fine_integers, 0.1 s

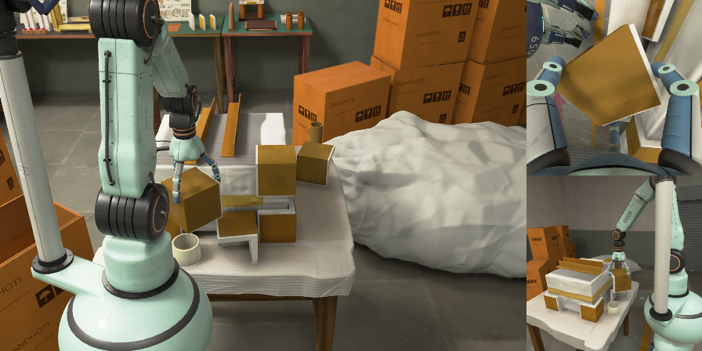R 302 73 156, 0 -1 -100, 100 8 0, 129, tips 0 -81 147, 55 32 149, -63 36 147. Base. Camera -614 -577 884, 76 36 -54, 42 -91 -1
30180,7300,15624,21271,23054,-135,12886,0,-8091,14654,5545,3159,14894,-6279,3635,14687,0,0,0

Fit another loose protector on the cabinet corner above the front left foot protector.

29454,12484,16704,23098,21327,-52,11338,0,-6457,15093,4746,2161,14993,-4977,1839,14887,1,5,0
